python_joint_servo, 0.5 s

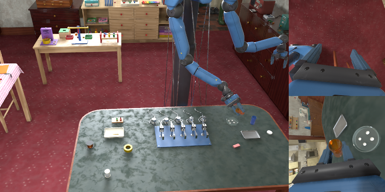R joints -42 13 59 -58 -27 -46, 573 106 89, 84 22 -50, -33 -52 -78, 33. L joints 72 19 88 1 -100 -140, 236 689 189, 5 12 -99, 93 36 9, 94. Torso joints 775. Base. Camera 1718 -1010 1257, -77 27 -58, 33 94 1
right.servo_j([-0.726, 0.231, 1.027, -1.014, -0.475, -0.797])
right.gripper.move(0.033)
left.servo_j([1.257, 0.339, 1.539, 0.011, -1.750, -2.450])
left.gripper.move(0.094)
torso.move(0.775)
base.move(0.000, 0.000, 0.000)

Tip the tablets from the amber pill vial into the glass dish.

right.servo_j([-0.721, 0.242, 0.997, -1.046, -0.459, -0.696])
right.gripper.move(0.024)
